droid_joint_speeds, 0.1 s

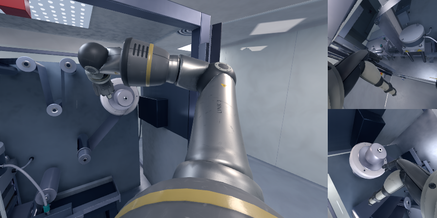R joints 19 123 0 111 -114 80 49, 416 -566 1552, 74 -66 13, -19 -39 -90, 81, tips 13 -11 103, 20 89 104, 5 88 106, -8 34 56, -18 33 50. L joints 142 1 -93 53 -76 97 -127, 489 -63 1620, 0 0 -100, -100 0 0, 81, tips 13 10 103, 18 -89 104, 3 -89 105, -11 -90 102, -24 -88 86. Torso joints 391. Camera 60 -90 1551, 23 -96 -18, -97 -23 0

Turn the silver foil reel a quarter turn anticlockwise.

[0.43, 0.08, -0.08, 0.50, 0.17, 0.30, 0.16, 0.00, 0.000, 0.000, 0.000, 0.000, 0.000, 0.000, 0.000, 0.000, 0.000, 0.000, 0.000, 0.000, 0.000, 0.000, 0.000, 0.00, 0.01, 0.00, 0.02, 0.00, 0.00, 0.01, 0.00, 0.000, 0.000, 0.000, 0.000, 0.000, 0.000, 0.000, 0.000, 0.000, 0.000, 0.000, 0.000, 0.000, 0.000, 0.000, 0.000]
